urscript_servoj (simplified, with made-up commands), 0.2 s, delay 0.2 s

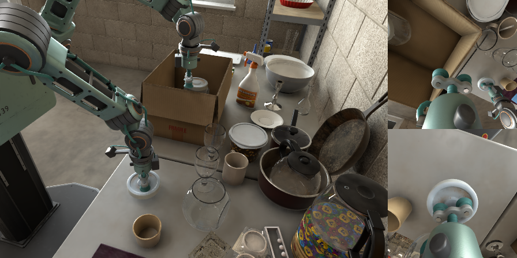R joints 122 -13 28 93 19 -28 -13, 523 -20 795, 0 0 -100, -49 87 0, 0. L joints 144 -10 -22 94 -34 -49 -149, 574 270 1009, 2 -1 -100, 29 -96 1, 40. Torso joints 593. Camera 776 -494 1411, -17 78 -61, 96 26 6
right: servoj([2.1343, -0.2304, 0.4874, 1.6300, 0.3364, -0.4905, -0.2207])
right: rq_move(255)
left: servoj([2.5178, -0.1794, -0.3850, 1.6319, -0.5914, -0.8567, -2.5980])
left: rq_move(0)
set_torso([0.593])

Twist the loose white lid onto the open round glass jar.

right: servoj([2.3440, -0.2388, 0.4351, 1.5930, 0.2092, -0.7280, -0.6536])
left: servoj([2.5162, -0.1787, -0.3848, 1.6298, -0.5912, -0.8573, -2.5976])
